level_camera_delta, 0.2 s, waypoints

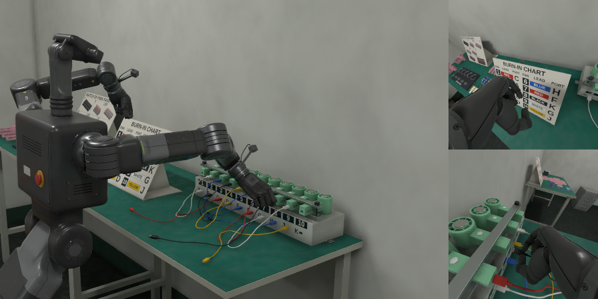R 163 676 1884, 38 89 24, 60 -4 -80, 2, tips 18 34 106, 18 57 108, 7 44 63, -10 43 57, -22 42 52. L -370 455 2265, 28 96 -11, -3 -10 -99, 13, tips 17 -27 107, 17 -67 108, 7 -43 74, -10 -40 66, -22 -40 59. Base. Camera 776, 0 25 97, 100 -1 0

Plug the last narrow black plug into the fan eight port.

R502500501500499500498t500504498i501495497m500500500r499500500l500500500 L500500500500500500501t500500500i500500500m500500500r500500500l500500500 B500500500
